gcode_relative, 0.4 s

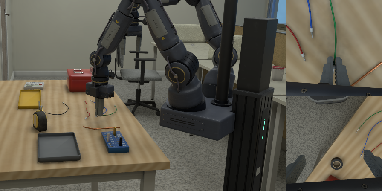R 445 24 1053, 0 0 -100, 0 100 0, 110. L 341 360 839, 0 0 -100, -100 -6 0, 4. Camera -678 1530 1309, 55 -80 -24, -82 -58 5

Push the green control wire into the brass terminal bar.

T2 G91 G1 X7.0 Y1.9 Z6.2 A0.0 B0.1 C-1.0 S0.0
